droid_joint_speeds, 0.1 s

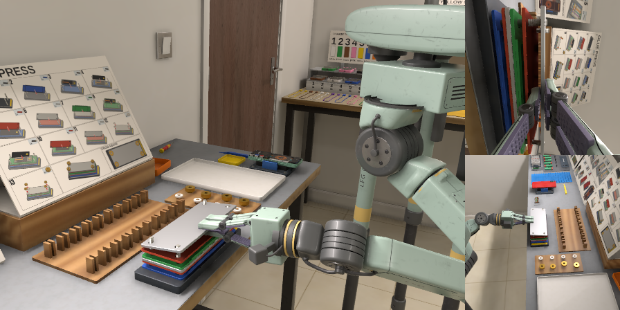R joints -99 62 94 135 63 35 -42, 641 -61 923, 49 -86 -12, 6 -10 99, 5. Torso joints 617. Base. Camera 1034 572 1306, -54 -78 -31, -83 56 3

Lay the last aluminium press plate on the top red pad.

[0.00, 0.00, 0.00, 0.00, 0.00, 0.00, 0.00, 1.00, 0.000, 0.000, 0.000, 0.00]
